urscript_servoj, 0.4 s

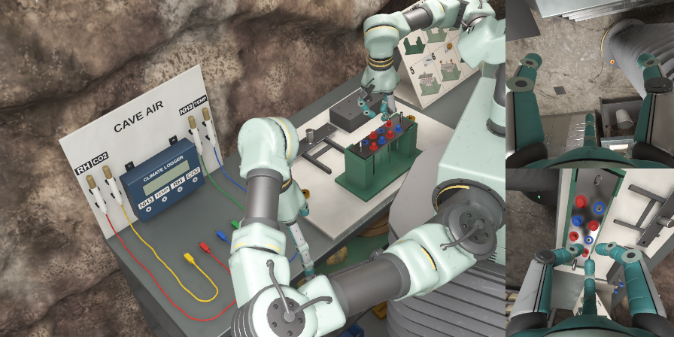R joints 88 64 -78 131 -126 122 -121, 367 -290 196, 0 0 -100, 83 -56 0, 21, tips 0 -19 146, 16 9 146, -16 9 146. L joints 122 64 -86 127 -109 135 -73, 324 300 346, 0 0 -100, 0 -100 0, 142, tips 0 82 147, 71 -41 147, -71 -41 147. Torso joints 427. Base. Camera -70 863 1159, 45 -59 -67, -86 -50 -14
servoj([1.5285, 1.1144, -1.3559, 2.2786, -2.2038, 2.1213, -2.1132]) # right
rq_move(217) # right
set_thumb([0.000, -0.019, 0.146]) # right
set_index([0.016, 0.009, 0.146]) # right
set_middle([-0.016, 0.009, 0.146]) # right
servoj([2.1228, 1.1232, -1.5089, 2.2196, -1.9066, 2.3566, -1.2666]) # left
rq_move(0) # left
set_thumb([0.000, 0.082, 0.147]) # left
set_index([0.071, -0.041, 0.147]) # left
set_middle([-0.071, -0.041, 0.147]) # left
set_torso([0.427])
set_base([0.000, 0.000, 0.0000])

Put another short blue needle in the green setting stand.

servoj([1.5261, 1.2053, -1.3695, 2.0784, -2.2423, 2.1268, -2.0754]) # right
rq_move(216) # right
set_base([0.000, 0.000, 0.0005])
